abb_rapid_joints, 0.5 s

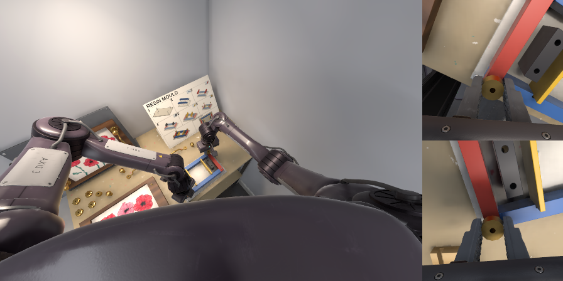R joints 35 5 -41 57 -73 -63 86, 487 -39 60, 0 0 -100, -34 94 0, 24. L joints 74 22 -128 109 -51 -28 -134, 273 91 60, 0 0 -100, 81 -59 0, 24. Torso joints 946. Base. Camera 124 -8 791, 51 -7 -86, -13 -99 0
T_ROB_R: MoveAbsJ [34.9,5.0,-41.1,56.7,-73.2,-63.4,85.6], vmax, fine, tool0;
T_ROB_R: g_MoveTo 24.2;
T_ROB_L: MoveAbsJ [73.7,22.2,-128.4,109.1,-50.9,-28.2,-133.7], vmax, fine, tool0;
T_ROB_L: g_MoveTo 24.2;
Set_torso [945.6];
Set_base [0.0,0.0,0.0];

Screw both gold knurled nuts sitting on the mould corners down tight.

T_ROB_R: MoveAbsJ [31.4,3.3,-35.0,58.0,-70.6,-69.2,101.3], vmax, fine, tool0;
T_ROB_R: g_MoveTo 39.2;
T_ROB_L: MoveAbsJ [76.9,19.1,-132.5,109.3,-48.0,-26.1,-152.9], vmax, fine, tool0;
T_ROB_L: g_MoveTo 39.6;
Set_base [-0.1,-0.1,0.0];
